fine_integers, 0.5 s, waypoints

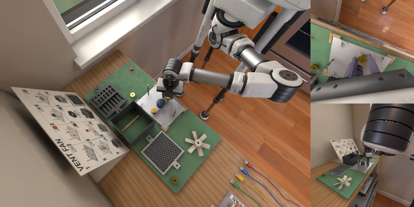R 587 -5 873, 1 1 -100, -58 81 0, 31. Base. Camera 896 201 1625, -29 -27 -92, -71 70 2
58683,-458,87300,-9622,29791,42,3062,0,0,0

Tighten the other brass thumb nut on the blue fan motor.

58684,-510,87273,-21223,23095,-39,0,2,3,1
